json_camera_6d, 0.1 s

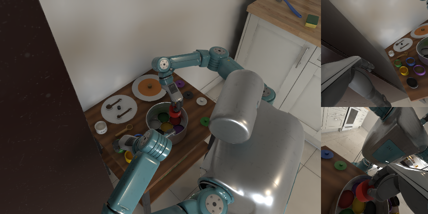R 69 -3 1211, -1 61 79, 54 67 -51, 6, tips 16 36 123, 24 57 125, 7 57 125. L -94 166 876, 0 61 79, 85 42 -32, 96, tips 15 12 123, 21 -106 124, 4 -106 125. Base. Camera 1116, 0 -61 -79
{"right": {"position": [0.069, -0.003, 1.211], "rotation": [0.844, -0.419, 0.334, 0.536, 0.670, -0.514], "gripper": 0.006, "thumb": [0.016, 0.036, 0.123], "index": [0.024, 0.057, 0.125], "middle": [0.007, 0.057, 0.125]}, "left": {"position": [-0.094, 0.166, 0.876], "rotation": [0.534, -0.670, 0.516, 0.846, 0.423, -0.325], "gripper": 0.096, "thumb": [0.015, 0.012, 0.123], "index": [0.021, -0.106, 0.124], "middle": [0.004, -0.106, 0.125]}, "base": [0.000, 0.000, 0.000]}

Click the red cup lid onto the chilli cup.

{"right": {"position": [0.075, -0.016, 1.232], "rotation": [0.819, -0.457, 0.347, 0.574, 0.651, -0.497], "gripper": 0.000, "thumb": [0.017, 0.050, 0.118], "index": [0.022, 0.051, 0.123], "middle": [0.006, 0.050, 0.121]}, "left": {"position": [-0.094, 0.166, 0.876], "rotation": [0.534, -0.670, 0.517, 0.846, 0.423, -0.325], "gripper": 0.096, "thumb": [0.015, 0.012, 0.123], "index": [0.021, -0.106, 0.124], "middle": [0.004, -0.106, 0.125]}, "base": [0.000, 0.000, 0.000]}
